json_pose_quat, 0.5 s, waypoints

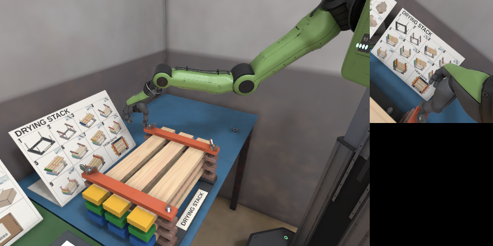R 675 -358 173, 1 0 -100, 86 -51 1, 49, tips 23 17 124, 24 81 125, 6 81 125, -10 40 66. Base. Camera 670 428 609, -20 -84 -50, -98 22 3
{"arm": {"position": [0.675, -0.358, 0.173], "rotation": [0.002, 0.868, 0.497, 0.004], "gripper": 0.049, "thumb": [0.023, 0.017, 0.124], "index": [0.024, 0.081, 0.125], "middle": [0.006, 0.081, 0.125], "ring": [-0.010, 0.040, 0.066]}, "base": [0.000, 0.000, 0.000]}

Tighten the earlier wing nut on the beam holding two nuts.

{"arm": {"position": [0.663, -0.348, 0.190], "rotation": [0.004, 0.865, 0.501, 0.000], "gripper": 0.051, "thumb": [-0.007, 0.016, 0.120], "index": [0.024, 0.080, 0.125]}, "base": [0.000, 0.000, -0.003]}
